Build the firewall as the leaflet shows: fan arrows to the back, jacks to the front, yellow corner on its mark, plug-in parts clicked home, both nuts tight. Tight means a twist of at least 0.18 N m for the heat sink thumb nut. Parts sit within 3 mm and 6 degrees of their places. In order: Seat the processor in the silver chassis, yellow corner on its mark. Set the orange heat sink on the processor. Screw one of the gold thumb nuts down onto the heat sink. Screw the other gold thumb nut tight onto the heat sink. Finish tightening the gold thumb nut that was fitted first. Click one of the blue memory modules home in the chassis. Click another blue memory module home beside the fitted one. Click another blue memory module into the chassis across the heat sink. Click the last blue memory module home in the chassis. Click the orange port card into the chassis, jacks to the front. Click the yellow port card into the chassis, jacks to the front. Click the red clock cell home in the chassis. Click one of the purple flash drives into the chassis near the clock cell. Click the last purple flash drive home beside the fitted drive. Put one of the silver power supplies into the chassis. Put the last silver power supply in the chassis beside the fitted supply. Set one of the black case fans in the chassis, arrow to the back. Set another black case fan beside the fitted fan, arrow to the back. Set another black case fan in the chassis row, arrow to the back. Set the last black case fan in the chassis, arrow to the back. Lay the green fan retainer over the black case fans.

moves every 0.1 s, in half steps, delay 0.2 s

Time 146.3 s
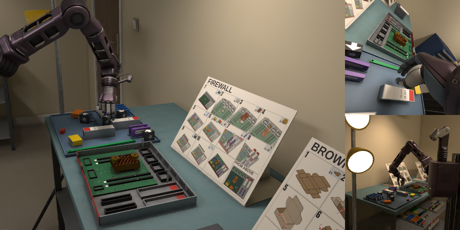C520 R447616551499600499506499400011t513528604i520551605m505552605r492534555l482533550e420520541

hold
hold
hold
hold
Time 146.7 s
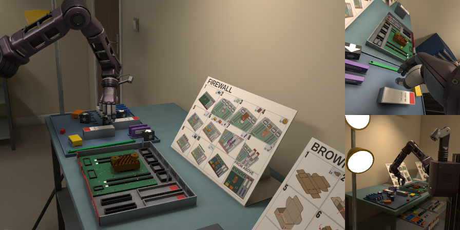C520 R448616549499600499506499400011t513528604i520551605m505552605r492534555l482533550e421520540

hold
hold
hold
R496498507500490500500
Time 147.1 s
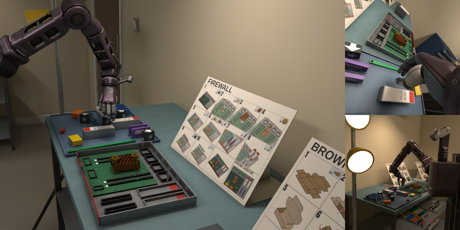C520 R448616550499600499506499400011t513528604i520551605m505552605r492534555l482533550e421520540

R495500516501480502500
R493500525499472502500
R492500528499466502500
R493498531499462502500
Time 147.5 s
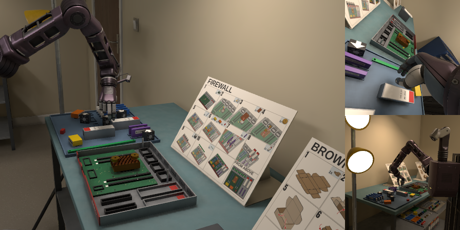C520 R447616552498600499515500401011t513528604i520551605m505552605r492534555l482533550e420520541

R493500531499460502500
R491500532499460504500e504504499
R491500532499460504500e506508492
R493498531499462502500e503504497
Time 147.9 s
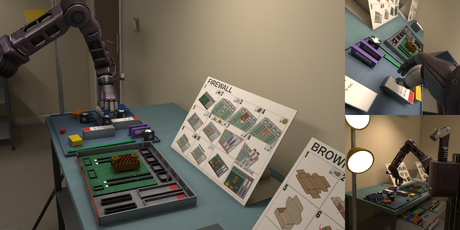C520 R446616558497600497541499409011t513528604i520551605m505552605r492534555l482533550e419519545

R493500531499462502500
R491498532499460502500e505506496
R491500532499460502500e508510491
R491500532499460502500
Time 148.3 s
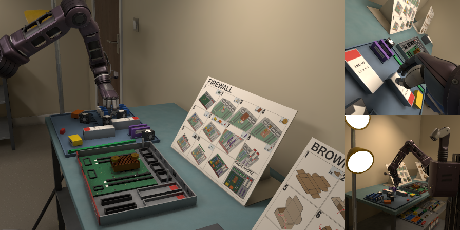C520 R445616565495600495564499424011t513528604i520551605m505552605r492534555l482533550e420520544

R491500532499462502500
R491498532498462501500e501502504
R491500532496460501500e510512493
R491500532496460501500e510512493
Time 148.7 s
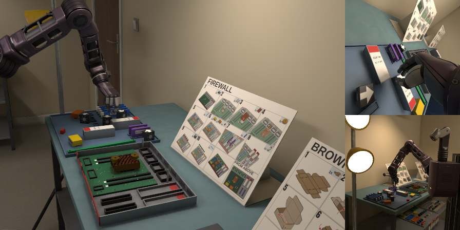C520 R444616571495600492583500444011t513528604i520551605m505552605r492534555l482533550e420520545

R493500531498460501500e502506499
R491500532498460501500
R491500532496462501500
R491498532496462501500e510512493
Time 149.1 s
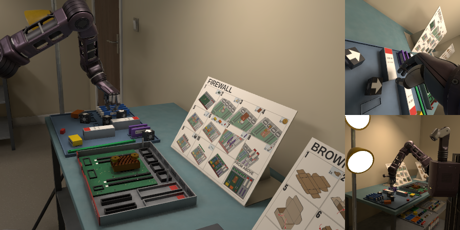C520 R442616578497599489595499470011t513528604i520551605m505552605r492534555l482533550e421522544

R491500532498460501500e514516485
R490500530498460501500
R491500532498460501500
R489498533496462499500e504506499
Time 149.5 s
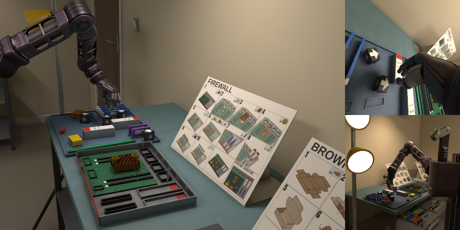C520 R441616584500599486600499498011t513528604i520551605m505552605r492534555l482533550e422524544

R489500533496462499500e512518490
R491500532498460499500e511516488
R493500531498460501500
R490500530498460499500
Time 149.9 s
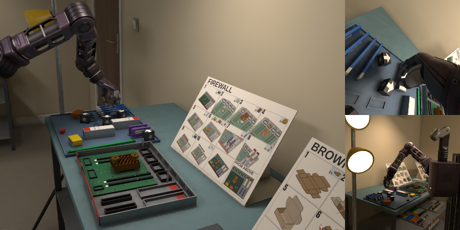C520 R440616591505599484597500525011t513528604i520551605m505552605r492534555l482533550e423525544

R489500533498460499500
R489500533498462499500
R491498532498462499500
R490498530498460499500
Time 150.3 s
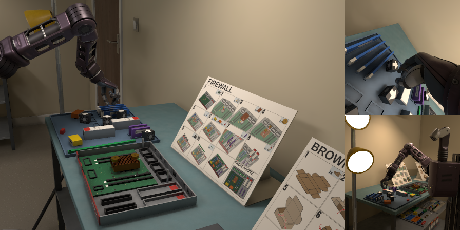C520 R438617597510598484586500551011t513528604i520551605m505552605r492534555l482533550e424526544

R490500530499460498500
R490500530499460498500
R492500530499462496500
R490500530497462497500
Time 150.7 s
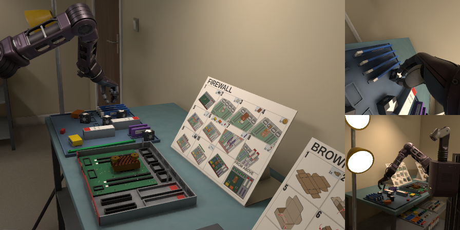C520 R437617604515598486568500573011t513528604i520551605m505552605r492534555l482533550e423526545

R491500532499460498500
R491502532499460498500e497498511
R492502530499462496500
R490502530499460496500
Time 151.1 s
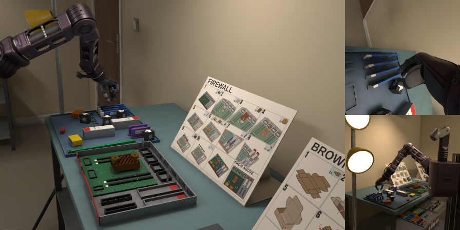C520 R436617610521597490545500589011t513528604i520551605m505552605r492534555l482533550e423526546

R490502530499460498500
R490504528499460498500
R492504530501462496500
R490506530501462496500
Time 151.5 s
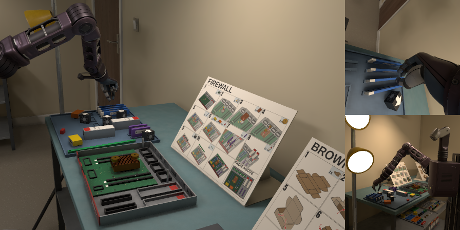C520 R435618617525597495519500598011t513528604i520551605m505552605r492534555l482533550e423526549

R492508528501460498500
R492512528501460498500
R493514525501462496500
R492518521501462496500
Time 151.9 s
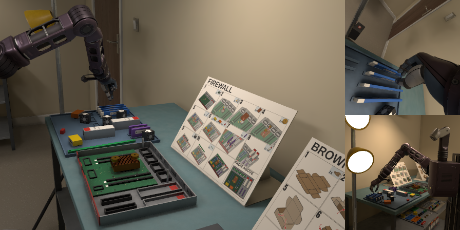C520 R433619623528596503491500600011t513528604i520551605m505552605r492534555l482533550e423528553

R493518519501462498500
R495516512501468498500
R497512505501476498500
R498508501
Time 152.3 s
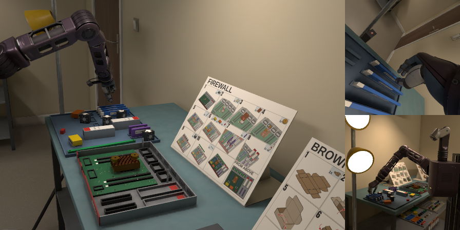C520 R432623627528595510468500595011t513528604i520551605m505552605r492534555l482533550e423532556

R498506499500496500500
hold
hold
R498498501
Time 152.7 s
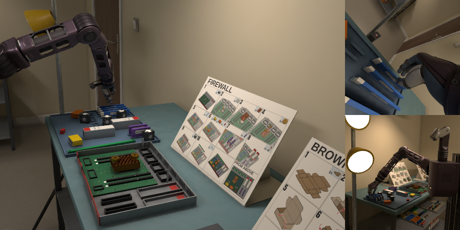C520 R432625628528595513457500590011t513528604i520551605m505552605r492534555l482533550e424535557

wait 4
R497498497
hold
hold
hold
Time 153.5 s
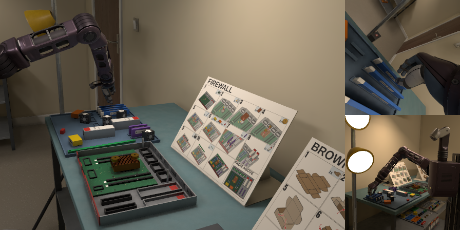C520 R432625628528595513457500590011t513528604i520551605m505552605r492534555l482533550e424535557

R494502500500498500500
R494506500
R494512500502498499500
R498516499
R498518499
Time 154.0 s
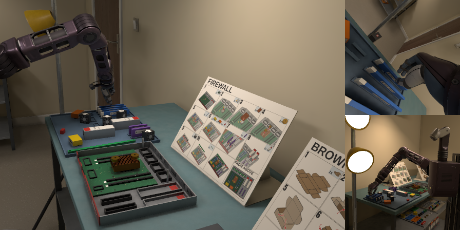C520 R432626628528595513456500590011t513528604i520551605m505552605r492534555l482533550e425535557

R498518499
R498514499500500500500
R498510499
hold
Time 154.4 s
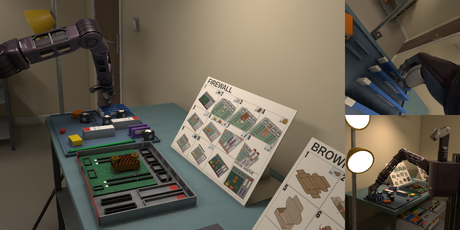C520 R432630628528595514456500590011t513528604i520551605m505552605r492534555l482533550e426539556

R496502501
hold
Rt500504501i500497501m500495500
R498498499
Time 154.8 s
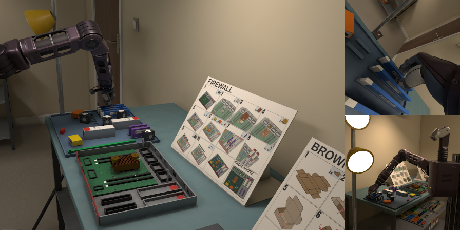C520 R432631628528595514456500590011t513528604i520551605m505552605r492534555l482533550e427540556

Rt500505500i500495500m500494500
Rt500506500i500493500m500494500
Rt500502499m500499499
Rt500508497i499497498m500497498
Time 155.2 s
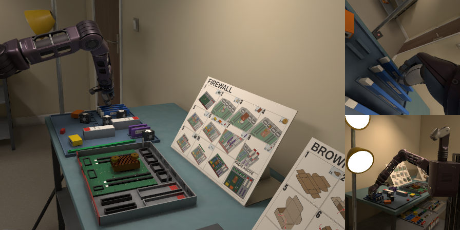C520 R432631628528595514456500590004t513531605i520548606m505547606r492534555l482533550e427540556

Rt501514494i498495496m499495496r500500498l501500498
Rt502518493i498494496m499493496
Rt502516494r500500497
R498494499l501500498
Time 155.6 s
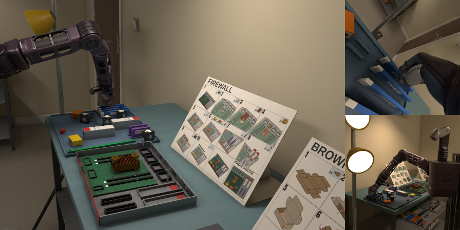C520 R431631628528595514456500590002t513532605i520546606m506546605r492534555l482533549e427540556

R498472499r500500498
R499448498r500500498l500500498
R500434494
R505436482500498500500i499492497r499500498l500500498
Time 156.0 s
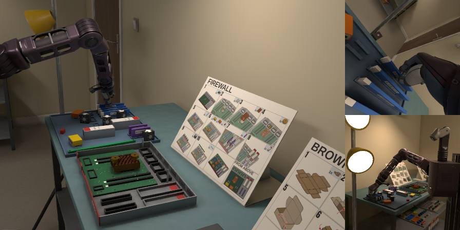C520 R432628628528595514456500590001t513533604i519547605m505546605r492534552l483533547e426539556

R516446455500496500500
R527458429500494500500r500500498l500501498
R534472406500494500500
R539484396498494501500
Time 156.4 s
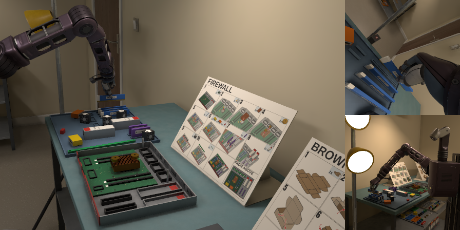C520 R434616622528595515454499589001t513533604i520546605m505546605r491534550l482533545e423528552

R541494393498494501500r500501499l500501499
R539498394498492501500e504506411
R539500394499492498500e500510412
R540502392498494499500
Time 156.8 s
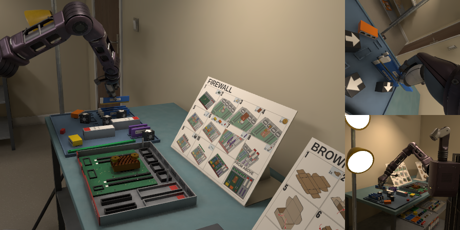C520 R442613601526595516451499587001t513533604i520546605m505546605r492534548l482534543e424524534

R543502393498494499500r499501499
R541500393498492501500
R543500393498492501500
R543500393498494499500
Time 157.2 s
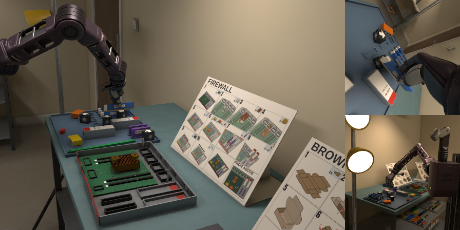C520 R450613579526595517446499584001t513533604i520546605m505546605r492535548l482535543e423526518

R543500393498494499500
R541500393499494498500
R540504398499494498500
R538506405498494499500
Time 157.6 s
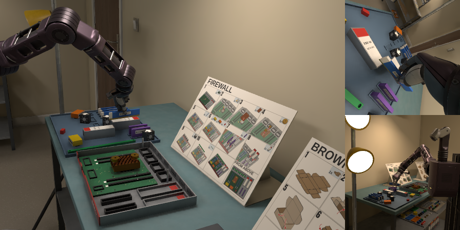C520 R459613558525595519442499582001t513533604i520546605m505546605r491535547l482535543e420528507

R531510424498494501500
R521512446498496501500
R510510472
hold
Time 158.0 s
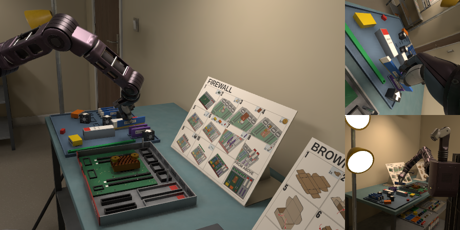C520 R465615540524595520439499579001t513533604i520546605m505546605r491535547l482535543e420532502

hold
hold
hold
hold
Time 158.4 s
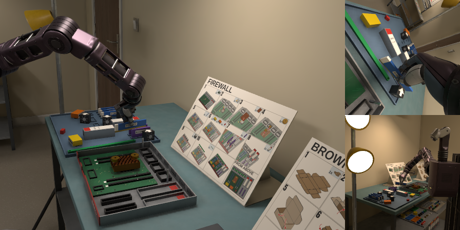C520 R466616537524595519439499579001t513533604i520546605m505546605r491535547l482535543e421534501

R501500502
hold
hold
R499498502
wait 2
B498497495
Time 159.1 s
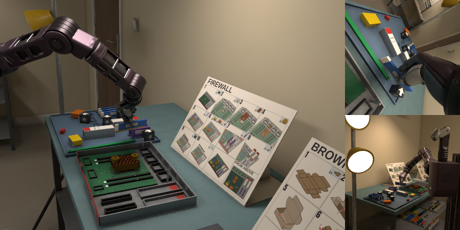C520 R467616538524595519439500579001t513533604i520546605m505546605r491535547l482535543e421534501

B492488482
B483477463
B475466447
B470460437
B470460437
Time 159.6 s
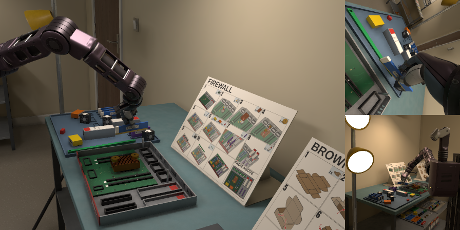C520 R469616527525595517443500582001t513533604i520546605m505546605r491535547l482535543e422534492

B473464442
B480473456
B489485475
hold
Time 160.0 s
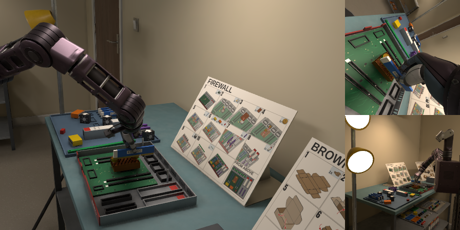C520 R475616479528595514458499591001t513533604i520546605m505546605r491535547l482535543e422534455

hold
hold
hold
hold
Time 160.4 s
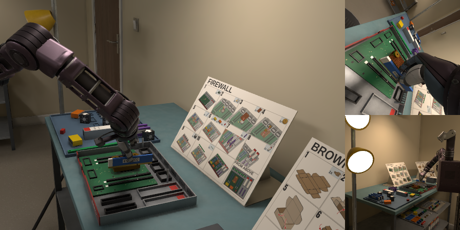C520 R474615469529595512462500592001t513533604i520546605m505546605r491535547l482535543e420534446

hold
Rt503515495i498491497r500501499
hold
hold
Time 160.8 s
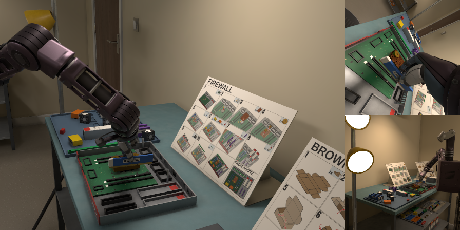C520 R474616469528595512462499592001t513533604i520546605m505546605r491535547l482535543e420534446

hold
R499516502
R499534504
R499546504
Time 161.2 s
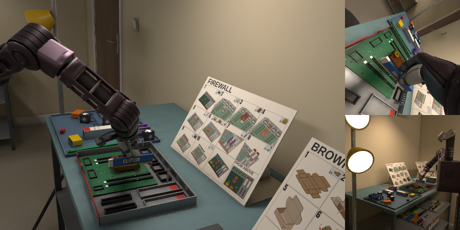C520 R474616469528595512462500592001t513532605i520546606m505546605r491536547l482535543e420534446

R499544502
R498530501
R499516502
hold
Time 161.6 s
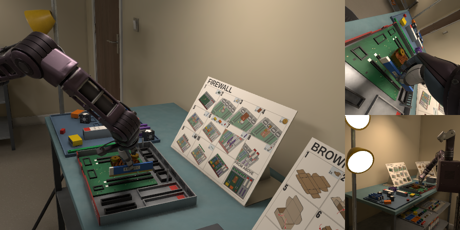C520 R475624469528595512462499592001t513532605i520546606m505546605r491536547l482535543e423539446

hold
R498498501
hold
hold
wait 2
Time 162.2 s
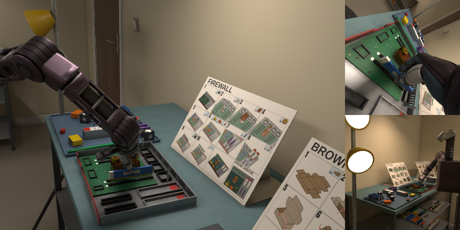C520 R474626469528595512462500592001t513532605i520546606m505546605r491536547l482535543e423541446

hold
R497502503499498498500
R497506503501498498500
R497510503501498498500t503515494i497491496m500494497
R499512502
R498512501
R498510501
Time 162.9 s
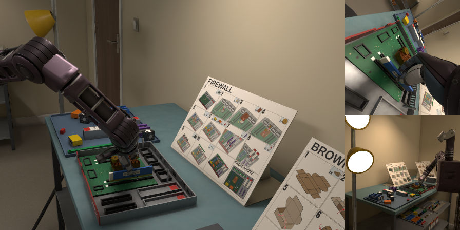C520 R474627470529595513461499592001t513532605i520546605m505546605r491536547l482535543e423542445

R496506501
hold
R499504502500500500500
hold
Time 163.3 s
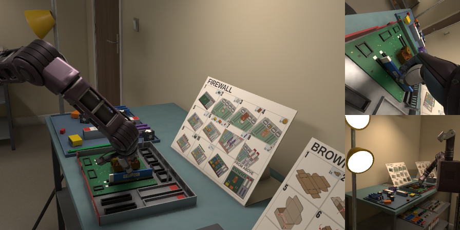C520 R474629470530595513461500592001t513532605i519546605m506546605r491536547l482535543e423543445

hold
R500508500t503520492i499490496m499492497r500500501
R501514498t505532482i497483491m498486492l500500501
R501520496t507540472i496478487m498481488
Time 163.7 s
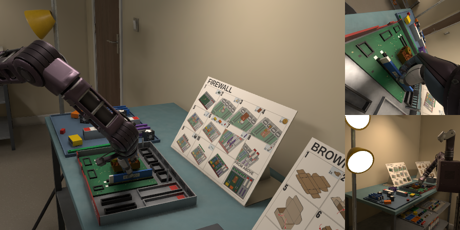C520 R474629470530595513461500592001t513532605i519546605m506546605r491536547l482535543e424543445

R501526496t508540471i495477487
R501526498t507540471i495479488m497480487r500500499l500500499
hold
hold
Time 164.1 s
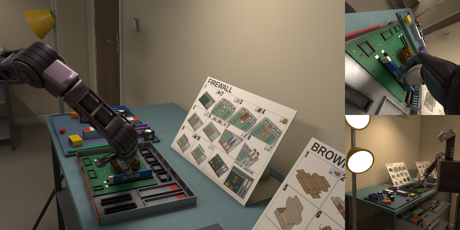C520 R474630469530594514461499592000t512534604i519546605m505546604r491536548l482535544e424545445

R503530497
R503534495
hold
R503532495
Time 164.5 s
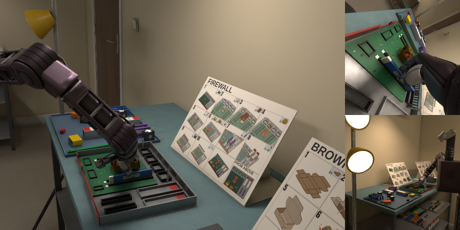C520 R474631469531594514461499592000t511534604i519546605m505546604r491536547l481535543e424546445

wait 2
R503524497t507534479i496482491m498482490
R502516499t506528485i497485494m499485493
R500510500t505525488i497487495m499487494
R501504502t504522490i498488495m499489495
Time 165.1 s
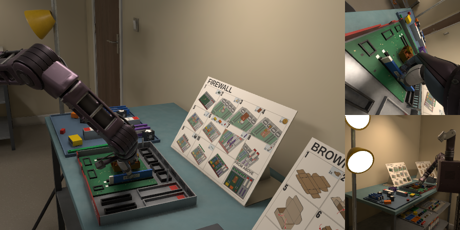C520 R474631469531594514461499592000t511534603i520546605m505546604r491536547l481535543e424546445

R501496504t504520491i500489495m501489495
R502490506t505519492i500490496m503490495
R499492504t503518493m501491496
Rt502517493i498491497
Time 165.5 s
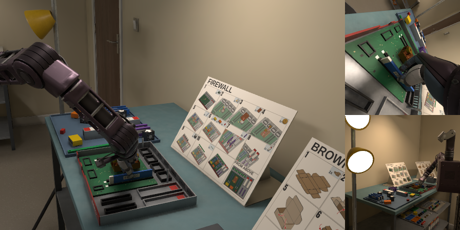C520 R474630469530595514461499592000t511533604i520546605m503546605r491536547l481535543e424545445

Rm499492496
Rt501517493i498492496
hold
Rt501508497i499496498m500496498
Rt500500499i500500501m500499500
Rt500498500i500502501m500502500
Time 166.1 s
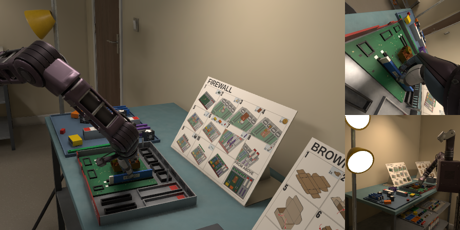C520 R474630469530595513461500592001t513533604i521546605m505546605r491536547l481535543e424544445

Rt500496500i500504500m500504500
R498486501t500493500i499508499m500508499r500500501l500500501
R498468501t500493500r500497503l501499504
R497452503t500499500i500502500m500501500r500498505
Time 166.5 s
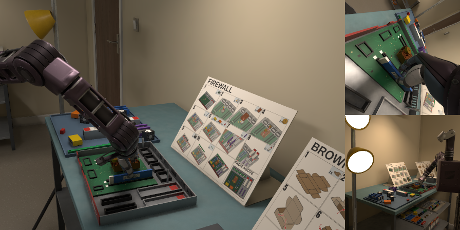C520 R474629470530594513461500592008t513529605i521549606m505549605r491536547l481535543e423543445

R497448503r500499503l500499502
R499460502i500497500r500500502l501498503
R499480502r500500502
hold
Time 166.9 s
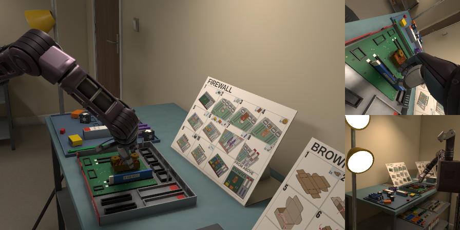C520 R474620470530595513461500592014t513526605i520553605m505552605r492534551l482534546e421537446

Rr500500502l500500501
Rr500500502
Rl500501501 B501501501
Rr500500502 B504507510
B511518527
